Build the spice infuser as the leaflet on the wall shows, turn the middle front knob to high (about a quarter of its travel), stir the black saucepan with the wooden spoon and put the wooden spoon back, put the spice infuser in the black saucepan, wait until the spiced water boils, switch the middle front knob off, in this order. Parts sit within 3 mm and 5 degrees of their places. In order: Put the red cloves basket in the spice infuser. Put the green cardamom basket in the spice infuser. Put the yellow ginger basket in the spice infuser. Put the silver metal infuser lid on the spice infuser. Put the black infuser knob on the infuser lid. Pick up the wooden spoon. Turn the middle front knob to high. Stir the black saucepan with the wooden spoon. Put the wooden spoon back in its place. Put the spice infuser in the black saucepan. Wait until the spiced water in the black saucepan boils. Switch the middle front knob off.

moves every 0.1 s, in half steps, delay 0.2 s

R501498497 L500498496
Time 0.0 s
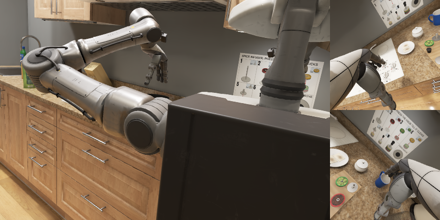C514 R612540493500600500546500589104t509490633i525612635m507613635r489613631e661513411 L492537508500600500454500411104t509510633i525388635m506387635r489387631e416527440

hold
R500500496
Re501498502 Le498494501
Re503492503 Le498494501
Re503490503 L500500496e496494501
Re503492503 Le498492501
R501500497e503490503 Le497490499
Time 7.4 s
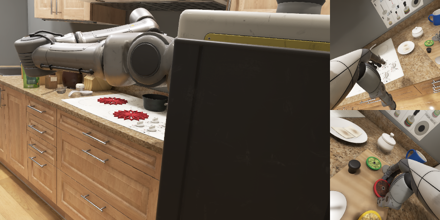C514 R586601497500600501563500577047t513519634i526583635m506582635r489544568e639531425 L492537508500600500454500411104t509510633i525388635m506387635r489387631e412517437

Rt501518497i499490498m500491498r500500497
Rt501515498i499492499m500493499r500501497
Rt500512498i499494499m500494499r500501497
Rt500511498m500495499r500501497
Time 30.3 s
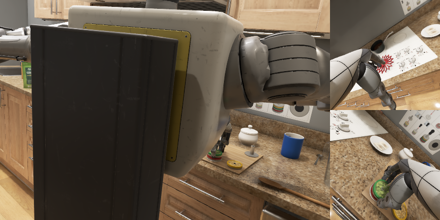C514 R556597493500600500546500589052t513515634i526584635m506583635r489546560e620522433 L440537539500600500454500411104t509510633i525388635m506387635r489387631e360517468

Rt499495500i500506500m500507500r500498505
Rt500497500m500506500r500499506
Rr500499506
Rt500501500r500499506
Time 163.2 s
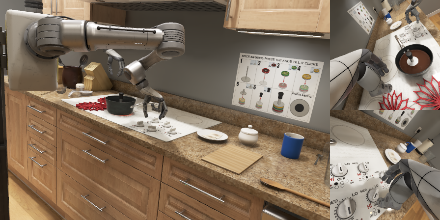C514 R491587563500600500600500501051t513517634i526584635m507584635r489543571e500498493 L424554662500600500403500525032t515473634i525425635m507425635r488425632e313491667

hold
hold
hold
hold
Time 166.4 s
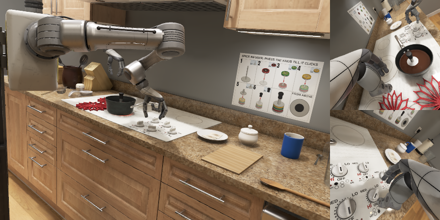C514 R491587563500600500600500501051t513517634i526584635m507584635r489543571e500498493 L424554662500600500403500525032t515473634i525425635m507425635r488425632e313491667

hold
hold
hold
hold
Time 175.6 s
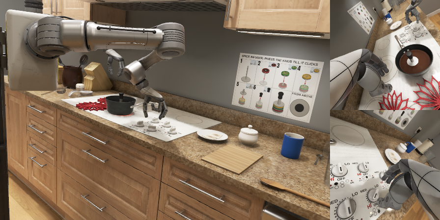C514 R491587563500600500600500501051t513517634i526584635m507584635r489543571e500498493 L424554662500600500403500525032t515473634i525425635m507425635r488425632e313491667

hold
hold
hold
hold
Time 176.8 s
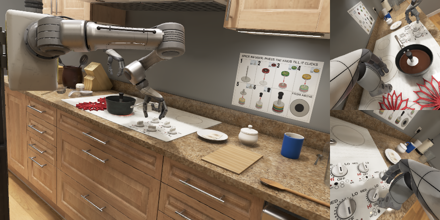C514 R491587563500600500600500501051t513517634i526584635m507584635r489543571e500498493 L424554662500600500403500525032t515473634i525425635m507425635r488425632e313491667

hold
hold
hold
hold
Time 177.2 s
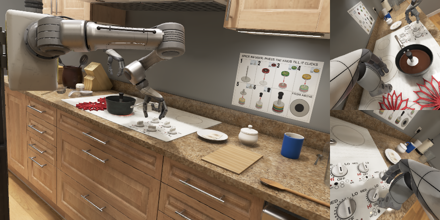C514 R491587563500600500600500501051t513517634i526584635m507584635r489543571e500498493 L424554662500600500403500525032t515473634i525425635m507425635r488425632e313491667

hold
hold
hold
hold
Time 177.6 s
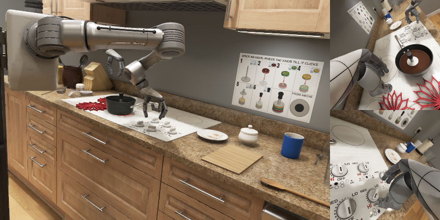C514 R491587563500600500600500501051t513517634i526584635m507584635r489543571e500498493 L424554662500600500403500525032t515473634i525425635m507425635r488425632e313491667

hold
hold
hold
hold
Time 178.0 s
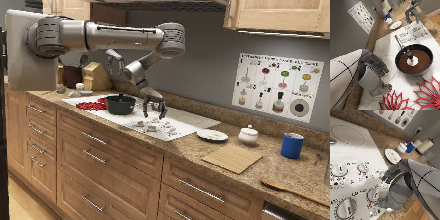C514 R491587563500600500600500501051t513517634i526584635m507584635r489543571e500498493 L424554662500600500403500525032t515473634i525425635m507425635r488425632e313491667

hold
hold
hold
hold
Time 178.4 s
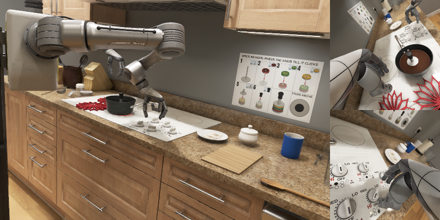C514 R491587563500600500600500501051t513517634i526584635m507584635r489543571e500498493 L424554662500600500403500525032t515473634i525425635m507425635r488425632e313491667

hold
hold
hold
hold
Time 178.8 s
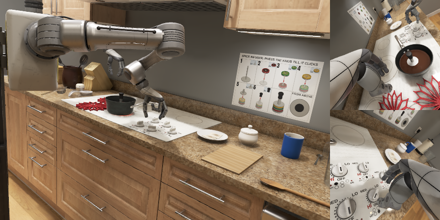C514 R491587563500600500600500501051t513517634i526584635m507584635r489543571e500498493 L424554662500600500403500525032t515473634i525425635m507425635r488425632e313491667

hold
hold
hold
hold
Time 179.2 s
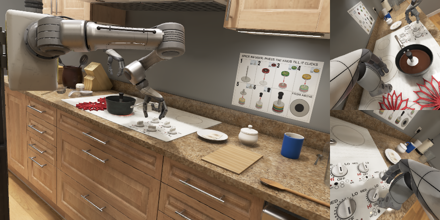C514 R491587563500600500600500501051t513517634i526584635m507584635r489543571e500498493 L424554662500600500403500525032t515473634i525425635m507425635r488425632e313491667

hold
hold
hold
hold
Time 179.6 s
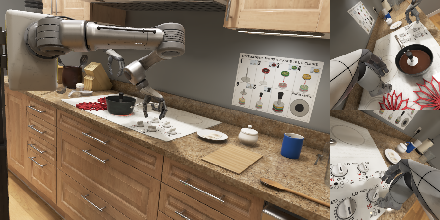C514 R491587563500600500600500501051t513517634i526584635m507584635r489543571e500498493 L424554662500600500403500525032t515473634i525425635m507425635r488425632e313491667

hold
hold
hold
hold
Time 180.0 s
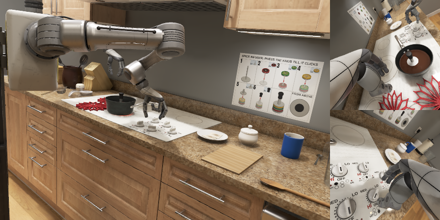C514 R491587563500600500600500501051t513517634i526584635m507584635r489543571e500498493 L424554662500600500403500525032t515473634i525425635m507425635r488425632e313491667

hold
hold
hold
hold
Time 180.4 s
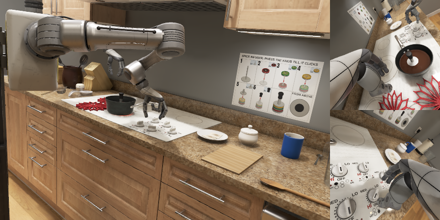C514 R491587563500600500600500501051t513517634i526584635m507584635r489543571e500498493 L424554662500600500403500525032t515473634i525425635m507425635r488425632e313491667

hold
hold
hold
hold
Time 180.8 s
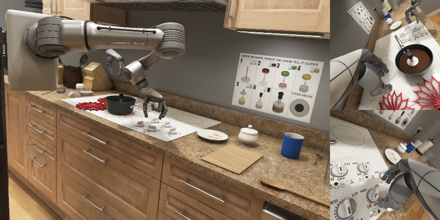C514 R491587563500600500600500501051t513517634i526584635m507584635r489543571e500498493 L424554662500600500403500525032t515473634i525425635m507425635r488425632e313491667

hold
hold
hold
hold
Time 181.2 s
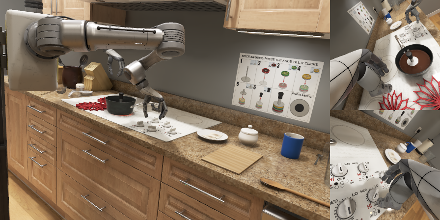C514 R491587563500600500600500501051t513517634i526584635m507584635r489543571e500498493 L424554662500600500403500525032t515473634i525425635m507425635r488425632e313491667

hold
hold
hold
hold
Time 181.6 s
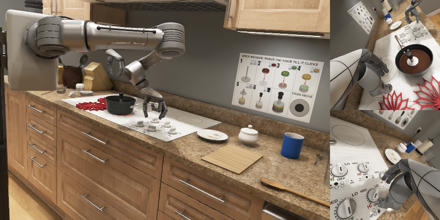C514 R491587563500600500600500501051t513517634i526584635m507584635r489543571e500498493 L424554662500600500403500525032t515473634i525425635m507425635r488425632e313491667

hold
hold
hold
hold
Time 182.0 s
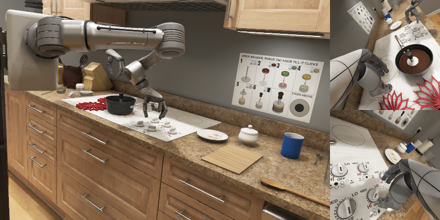C514 R491587563500600500600500501051t513517634i526584635m507584635r489543571e500498493 L424554662500600500403500525032t515473634i525425635m507425635r488425632e313491667

hold
hold
hold
hold
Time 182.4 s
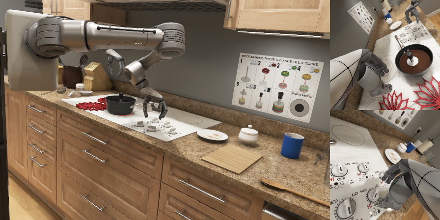C514 R491587563500600500600500501051t513517634i526584635m507584635r489543571e500498493 L424554662500600500403500525032t515473634i525425635m507425635r488425632e313491667

hold
hold
hold
hold
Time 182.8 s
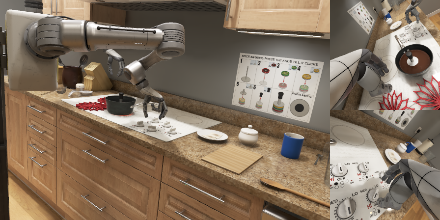C514 R491587563500600500600500501051t513517634i526584635m507584635r489543571e500498493 L424554662500600500403500525032t515473634i525425635m507425635r488425632e313491667

hold
hold
hold
hold
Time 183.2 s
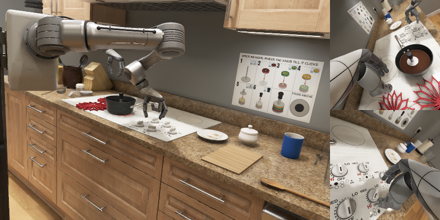C514 R491587563500600500600500501051t513517634i526584635m507584635r489543571e500498493 L424554662500600500403500525032t515473634i525425635m507425635r488425632e313491667

hold
hold
hold
hold
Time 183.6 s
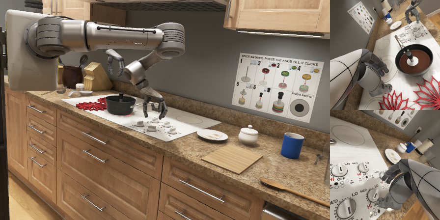C514 R491587563500600500600500501051t513517634i526584635m507584635r489543571e500498493 L424554662500600500403500525032t515473634i525425635m507425635r488425632e313491667

hold
hold
hold
hold
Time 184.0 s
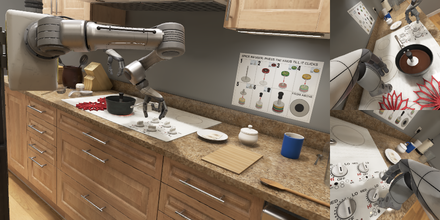C514 R491587563500600500600500501051t513517634i526584635m507584635r489543571e500498493 L424554662500600500403500525032t515473634i525425635m507425635r488425632e313491667

hold
hold
hold
hold
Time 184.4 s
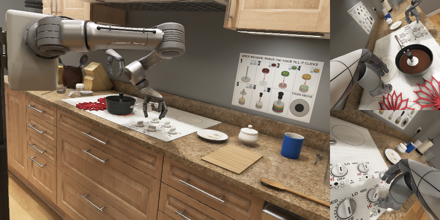C514 R491587563500600500600500501051t513517634i526584635m507584635r489543571e500498493 L424554662500600500403500525032t515473634i525425635m507425635r488425632e313491667

hold
hold
hold
hold
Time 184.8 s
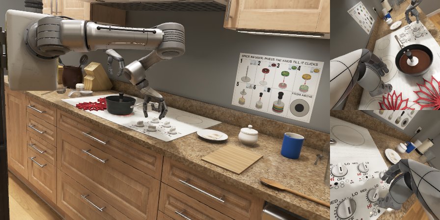C514 R491587563500600500600500501051t513517634i526584635m507584635r489543571e500498493 L424554662500600500403500525032t515473634i525425635m507425635r488425632e313491667

hold
hold
hold
hold
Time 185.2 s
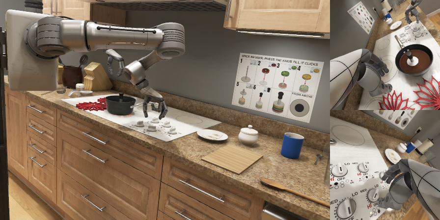C514 R491587563500600500600500501051t513517634i526584635m507584635r489543571e500498493 L424554662500600500403500525032t515473634i525425635m507425635r488425632e313491667

hold
hold
hold
hold
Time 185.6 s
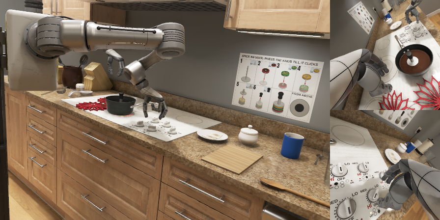C514 R491587563500600500600500501051t513517634i526584635m507584635r489543571e500498493 L424554662500600500403500525032t515473634i525425635m507425635r488425632e313491667

hold
hold
hold
hold
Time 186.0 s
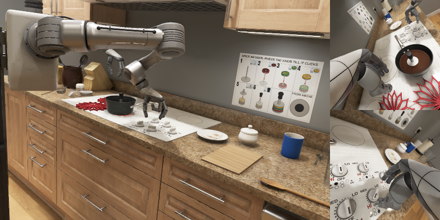C514 R491587563500600500600500501051t513517634i526584635m507584635r489543571e500498493 L424554662500600500403500525032t515473634i525425635m507425635r488425632e313491667

hold
hold
hold
hold
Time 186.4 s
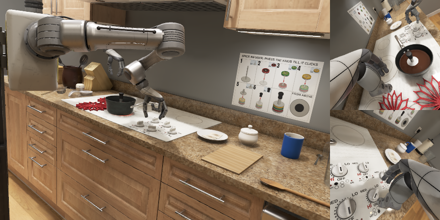C514 R491587563500600500600500501051t513517634i526584635m507584635r489543571e500498493 L424554662500600500403500525032t515473634i525425635m507425635r488425632e313491667

hold
hold
hold
hold
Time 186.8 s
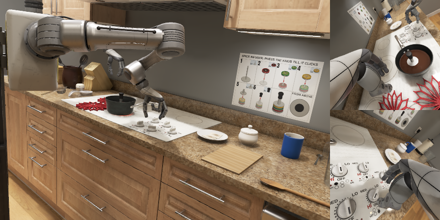C514 R491587563500600500600500501051t513517634i526584635m507584635r489543571e500498493 L424554662500600500403500525032t515473634i525425635m507425635r488425632e313491667

hold
hold
hold
hold
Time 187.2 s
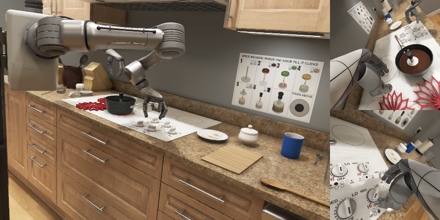C514 R491587563500600500600500501051t513517634i526584635m507584635r489543571e500498493 L424554662500600500403500525032t515473634i525425635m507425635r488425632e313491667

hold
hold
hold
hold
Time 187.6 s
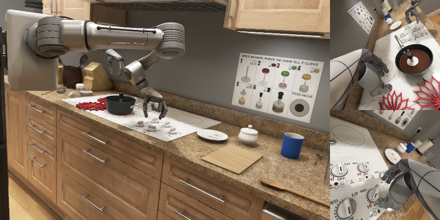C514 R491587563500600500600500501051t513517634i526584635m507584635r489543571e500498493 L424554662500600500403500525032t515473634i525425635m507425635r488425632e313491667

hold
hold
hold
hold
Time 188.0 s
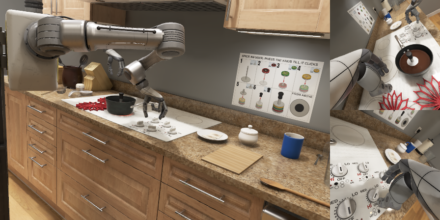C514 R491587563500600500600500501051t513517634i526584635m507584635r489543571e500498493 L424554662500600500403500525032t515473634i525425635m507425635r488425632e313491667

hold
hold
hold
hold
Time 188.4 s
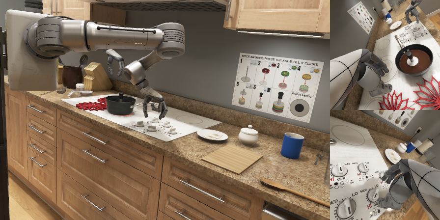C514 R491587563500600500600500501051t513517634i526584635m507584635r489543571e500498493 L424554662500600500403500525032t515473634i525425635m507425635r488425632e313491667

hold
hold
hold
hold
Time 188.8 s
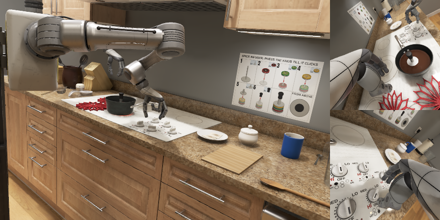C514 R491587563500600500600500501051t513517634i526584635m507584635r489543571e500498493 L424554662500600500403500525032t515473634i525425635m507425635r488425632e313491667

hold
hold
hold
hold
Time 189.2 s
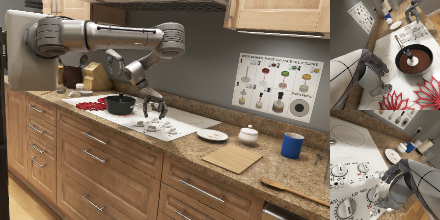C514 R491587563500600500600500501051t513517634i526584635m507584635r489543571e500498493 L424554662500600500403500525032t515473634i525425635m507425635r488425632e313491667

hold
hold
hold
hold
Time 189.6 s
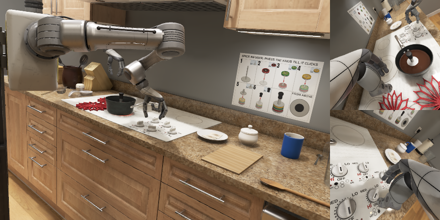C514 R491587563500600500600500501051t513517634i526584635m507584635r489543571e500498493 L424554662500600500403500525032t515473634i525425635m507425635r488425632e313491667

hold
hold
hold
hold
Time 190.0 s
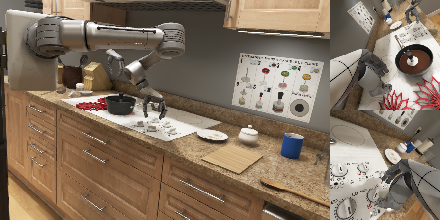C514 R491587563500600500600500501051t513517634i526584635m507584635r489543571e500498493 L424554662500600500403500525032t515473634i525425635m507425635r488425632e313491667

hold
hold
hold
hold
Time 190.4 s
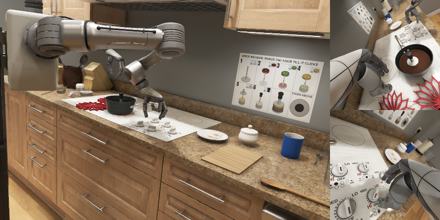C514 R491587563500600500600500501051t513517634i526584635m507584635r489543571e500498493 L424554662500600500403500525032t515473634i525425635m507425635r488425632e313491667

hold
hold
hold
hold
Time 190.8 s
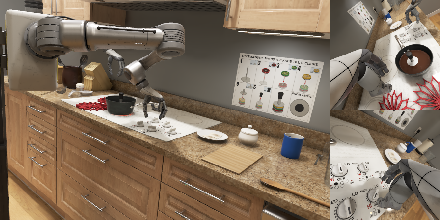C514 R491587563500600500600500501051t513517634i526584635m507584635r489543571e500498493 L424554662500600500403500525032t515473634i525425635m507425635r488425632e313491667

hold
hold
hold
hold
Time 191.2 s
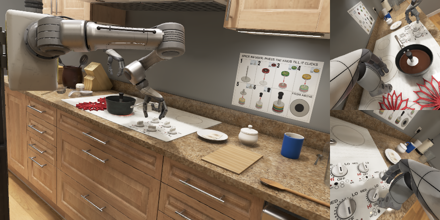C514 R491587563500600500600500501051t513517634i526584635m507584635r489543571e500498493 L424554662500600500403500525032t515473634i525425635m507425635r488425632e313491667

hold
hold
hold
hold
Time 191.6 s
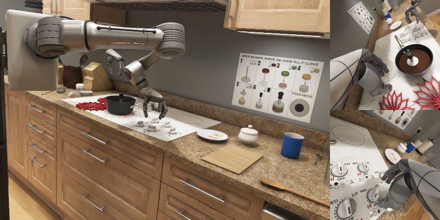C514 R491587563500600500600500501051t513517634i526584635m507584635r489543571e500498493 L424554662500600500403500525032t515473634i525425635m507425635r488425632e313491667

hold
hold
hold
hold
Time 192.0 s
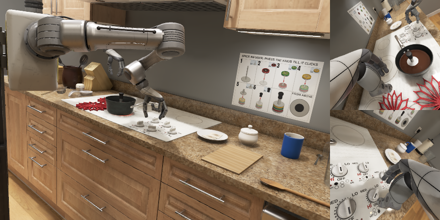C514 R491587563500600500600500501051t513517634i526584635m507584635r489543571e500498493 L424554662500600500403500525032t515473634i525425635m507425635r488425632e313491667

hold
hold
hold
hold
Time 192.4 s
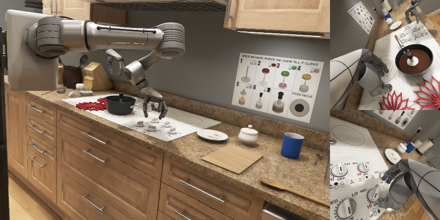C514 R491587563500600500600500501051t513517634i526584635m507584635r489543571e500498493 L424554662500600500403500525032t515473634i525425635m507425635r488425632e313491667

hold
hold
hold
hold
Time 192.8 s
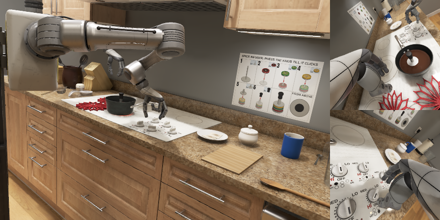C514 R491587563500600500600500501051t513517634i526584635m507584635r489543571e500498493 L424554662500600500403500525032t515473634i525425635m507425635r488425632e313491667

hold
hold
hold
hold
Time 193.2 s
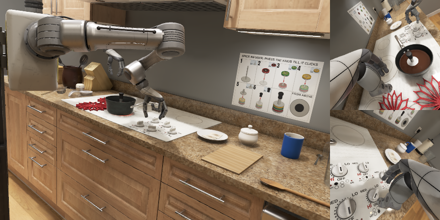C514 R491587563500600500600500501051t513517634i526584635m507584635r489543571e500498493 L424554662500600500403500525032t515473634i525425635m507425635r488425632e313491667

hold
hold
hold
hold
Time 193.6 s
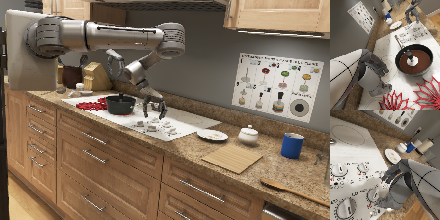C514 R491587563500600500600500501051t513517634i526584635m507584635r489543571e500498493 L424554662500600500403500525032t515473634i525425635m507425635r488425632e313491667

hold
hold
hold
hold
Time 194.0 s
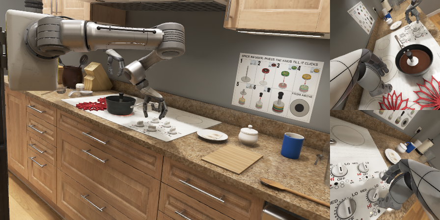C514 R491587563500600500600500501051t513517634i526584635m507584635r489543571e500498493 L424554662500600500403500525032t515473634i525425635m507425635r488425632e313491667

hold
hold
hold
hold
